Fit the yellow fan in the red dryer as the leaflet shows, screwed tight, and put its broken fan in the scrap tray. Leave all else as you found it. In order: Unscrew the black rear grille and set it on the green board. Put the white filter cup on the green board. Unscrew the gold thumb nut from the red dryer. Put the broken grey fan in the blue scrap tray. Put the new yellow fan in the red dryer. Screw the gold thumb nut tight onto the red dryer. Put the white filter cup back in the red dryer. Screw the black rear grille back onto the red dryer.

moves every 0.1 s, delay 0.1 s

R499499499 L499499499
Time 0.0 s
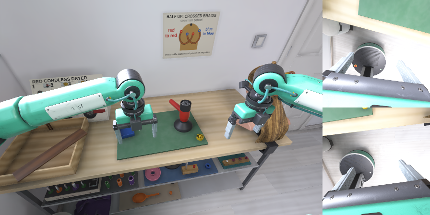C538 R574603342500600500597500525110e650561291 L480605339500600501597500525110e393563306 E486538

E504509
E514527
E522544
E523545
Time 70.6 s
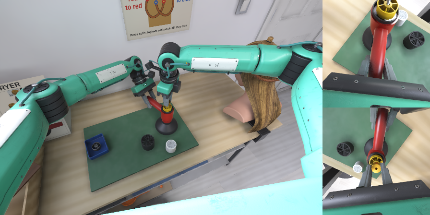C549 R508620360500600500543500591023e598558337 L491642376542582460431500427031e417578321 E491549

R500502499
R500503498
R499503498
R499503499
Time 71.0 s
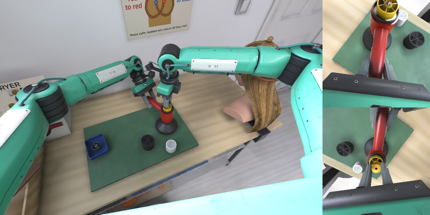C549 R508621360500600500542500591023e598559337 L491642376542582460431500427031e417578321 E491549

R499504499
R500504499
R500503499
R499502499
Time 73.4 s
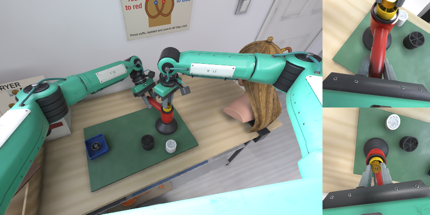C549 R508624360500600500424500435023e598565337 L491642376542582460432500427031e417578321 E491549

R499500499500559500500
R499500499500559499500
R499500499500559499500
R499500499500560499500
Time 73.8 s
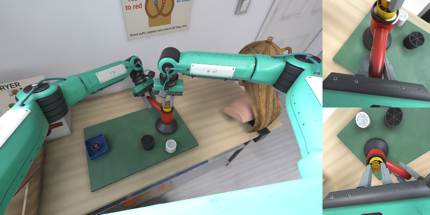C549 R508624360500600500402500518022e598566337 L491642376542582460432500427031e417578321 E491549

R500500499500559500500
R500500499499558500500e499503500
R499500499499559499500
R499500499499552499512
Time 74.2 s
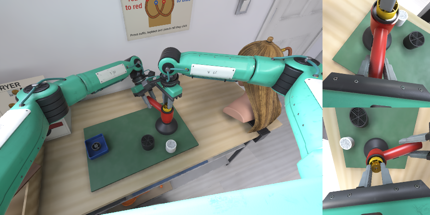C549 R508624360499600500451500587022e598568337 L491642376542582460432500427031e418578321 E491549

R499500499500510500500
R500499499500466500500
R500498499500445500500
R499499499500441500500
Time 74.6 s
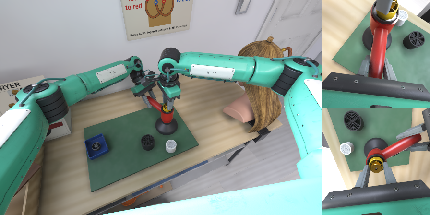C549 R508624360500600500448500585034e598568337 L491642376542582460432500427031e417578321 E491549

R499499498500440500500e499495501
R500499498500441500500
R500499499500441501500
R499499499500441501500
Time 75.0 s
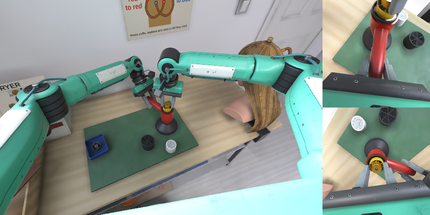C549 R508624360500600500401500513034e598566337 L491642376542582460432500427031e418579321 E491549

R499498499501441501500
R499498499501441501500e499494501
R500499499500441500500
R500500499500442500500
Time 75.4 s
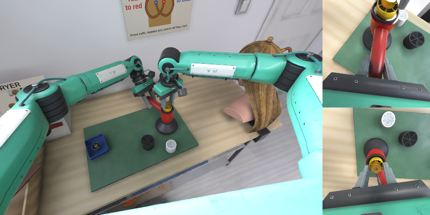C549 R508624360500600500428500430034e598564337 L491642376542582460432500427031e417578321 E491549

R499499499500441501500
R499499499500440501500
R499499499501440500500
R500499499501442500500
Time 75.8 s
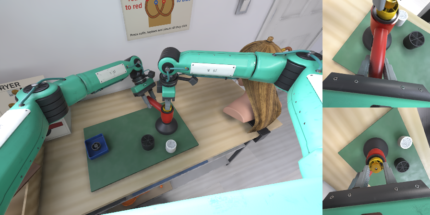C549 R508624360500600500509500400034e598564337 L491642376542582460432500427031e417578321 E491549

R500499499500441500500e498496501
R500499499500441500500
R499499499500440501500
R499499499500441500500
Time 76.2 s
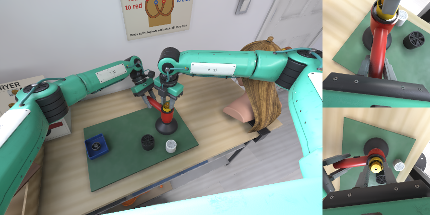C549 R508624360500600500583500444034e598562337 L491642376542582460432500427031e417578321 E491549

R500499499500440500500
R499499499500440500500e498496501
R500499499500440500500
R499499499500449500481
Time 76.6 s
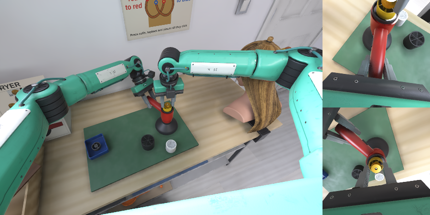C549 R508624360500600500596500529034e598561337 L491642376542582460431500427031e417578321 E491549

R500499498500490500500
R499499499500534500500
R500499499500555500500
R500499499500559499500
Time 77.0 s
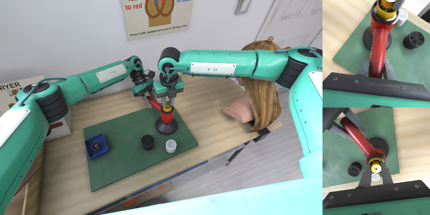C549 R508624360500600500597500525024e598561337 L491642376542582460431500427031e417578320 E491549

R500499499500560499500e497501501
R500499499500560499500
R500499499500559499500
R500499499500560499500
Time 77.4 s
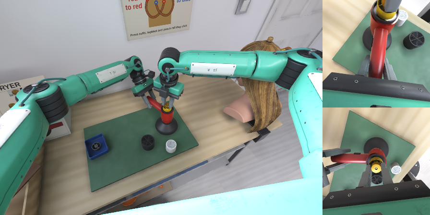C549 R508624360500600500580500440024e598562337 L491642376542582460432500427031e417578321 E491549

R500499499500560499500
R500499498500560499500e498500501 L500499498
R500499499500559500500
R500499499500559500500
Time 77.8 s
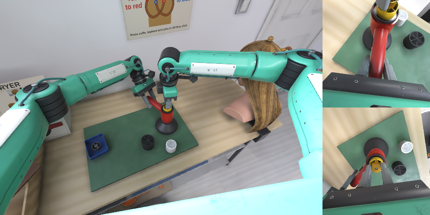C549 R508623360500600500503500400024e598563337 L491642376542582461432500427031e417578320 E491549

R500499498500559499500
R500499498499558499500
R500499499499559500500
R500499498500559500500
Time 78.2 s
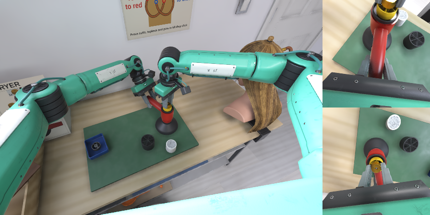C549 R508623360500600500425500434024e598564337 L491642376542582460432500427031e417578320 E491549

R500499498500560500500e499502500
R500499499500560499500
R499499499499559499500
R499499498500560499500
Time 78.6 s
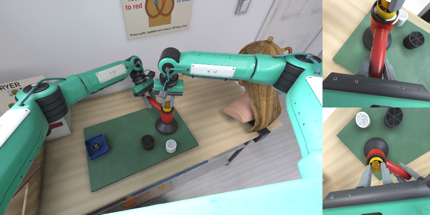C549 R508624360500600500401500517024e598566337 L491642376542582460432500427031e417578320 E491549

R499499498500560499500
R500499499500559500500
R500499499500559500500e499503500
R499499499500556500500
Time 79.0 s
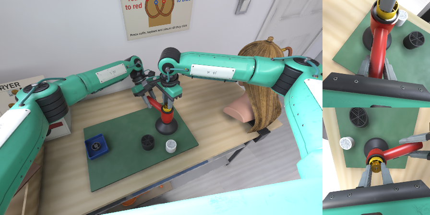C549 R508624360500600500452500588024e598568337 L491642376542582460431500427031e418578320 E491549

R499499499500534499500
R499499499500512500500
hold
hold
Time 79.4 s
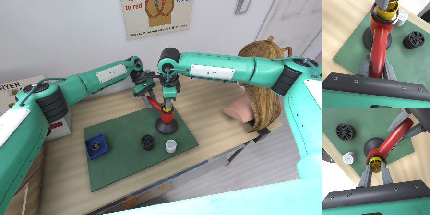C549 R508624360500600500492500600024e598569337 L491642376542582460431500427031e417578320 E491549

R499499499500475500510
R499499499500450500500
R499499499500441500500
R500499499500441500500e499495501
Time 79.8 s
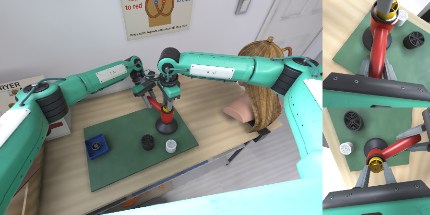C549 R508624360500600500447500585034e598568337 L491642376542582460431500427031e418578320 E491549

R500499498500441501500
R500499498500441501500
R500499499500441500500
R500499499501441500500
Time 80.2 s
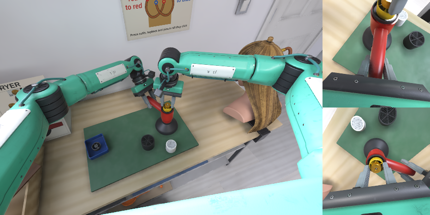C549 R508624360500600500401500512034e598566337 L491642376542582460431500427031e417578320 E491549

R499499499500441501500e499494501
R500499499500440501500
R500499499501441500500
R500499499501440500500
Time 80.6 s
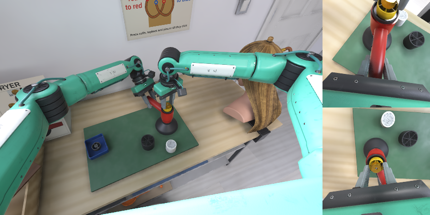C549 R508624360500600500428500431034e598564337 L491642376542582460431500427031e418578320 E491549

R499499499500440500500
R499499499500441501500
R500499499500441501500
R500499499500442500500e498496501
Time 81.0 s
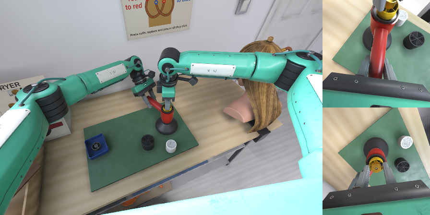C549 R508624360500600500509500400034e598564337 L491642376542582460431500427031e418578320 E491549

R500499499500441500500
R499499498500440500500
R500499498500441500500
R500499499500441501500
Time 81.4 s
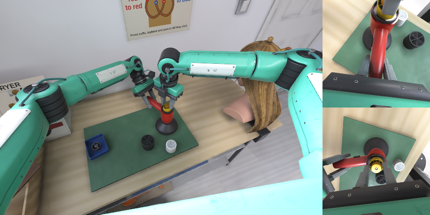C549 R508624360500600500583500445034e598562337 L491642376542582460431500427031e418578320 E491549

R500499499500441501500
R500499499500448500481e498497501
R499499499500490500500
R499499499500535499500
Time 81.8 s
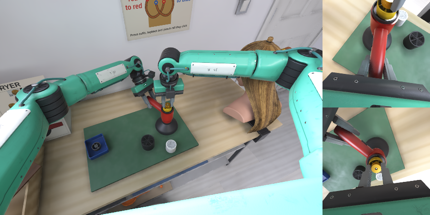C549 R508624360500600500599500517024e598561337 L491642376542582460431500427031e417578320 E491549

R500499499500556499500
R499499499500560500500
R499499499501560500500
R499499499500559499500e497501501
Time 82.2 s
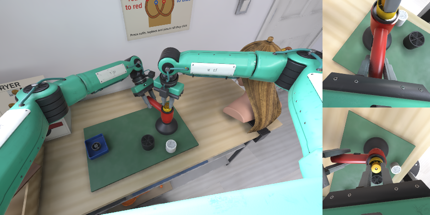C549 R508624360500600500580500440023e598563337 L491642376542582460431500427031e417578320 E491549

R499499499500559500500
R499499499500559500500
R500499499500559500500
R499499499500559499500
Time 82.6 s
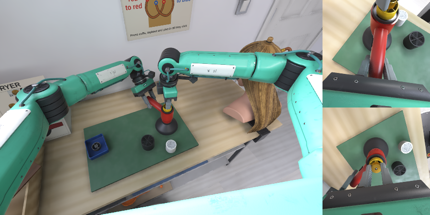C549 R508624360500600500503500400023e598564337 L491642376542582460431500427031e418579320 E491549

R499499499500559499500e498500501
R499499499500559499500
R500499499500560499500
R499499499500560500500
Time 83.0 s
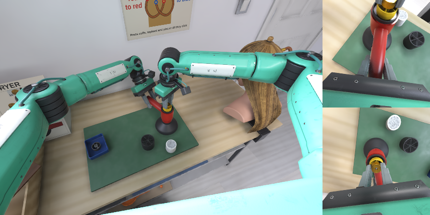C549 R508624360500600500425500434023e598564337 L491642376542582460431500427031e417578321 E491549

R499499499500559500500
R499499499500560499500
R500499499500560499500
R500499499500560499500e499503500
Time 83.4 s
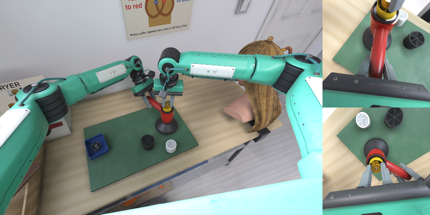C549 R508624360500600500402500518023e598566337 L491642376542582460431500427031e417578320 E491549

R500499499500559499500
R499499499500560499500
R499499499500560499500
R499499499499551499512e497503501
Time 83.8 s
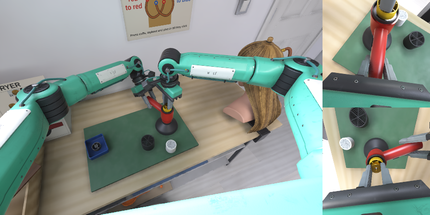C549 R508625360500600500452499588023e598568337 L491642376542582460431500427031e418579320 E491549

R500499499499510500500
R500499499500466500500
R500499499501445500500
R499499498500442500500
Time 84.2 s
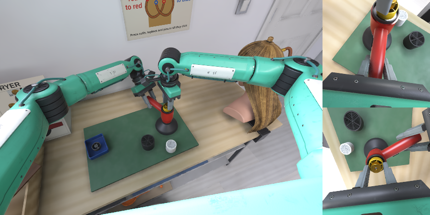C549 R508624360500600500448500585035e598568337 L491642376542582460431500427031e417578320 E491549

R499499498500441500500e499495501
R500499499500441500500
R500499499500440500500
R500499499500441501500
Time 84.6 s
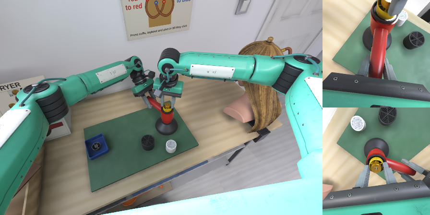C549 R508625360500600500401500513035e598566337 L491642376542582460431500427031e418578320 E491549

R499499499500441501500
R500499499501441501500e498496501
R500499499501441501500
R500499498500441500500
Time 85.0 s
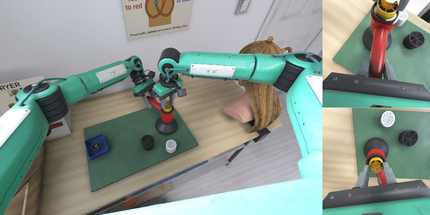C549 R508624360500600500427500431035e598565337 L491642376542582460431500427031e418578320 E491549

R499499499500441500500
R499499499500442501500
R500499499500441501500e498495501
R500499499500441500500
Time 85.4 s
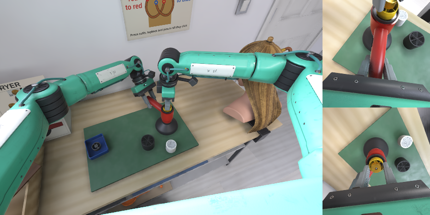C549 R508624360500600500507500400035e598564337 L491642376542582460431500427031e418578320 E491549

R500498499500441500500
R500499498500441501500
R500499499500442501500
R500499499500441500500
